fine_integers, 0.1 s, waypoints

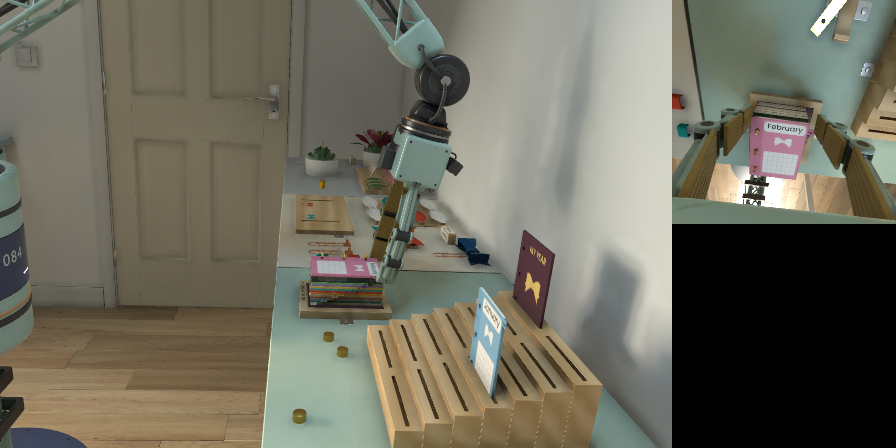R 846 -71 86, -21 -1 -98, 3 -100 0, 100. Base. Camera 701 -1068 466, 5 95 -30, 100 -3 6
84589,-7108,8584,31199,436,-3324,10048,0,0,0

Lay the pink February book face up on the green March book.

84562,-7106,7679,31184,484,-3263,8976,9,1,1
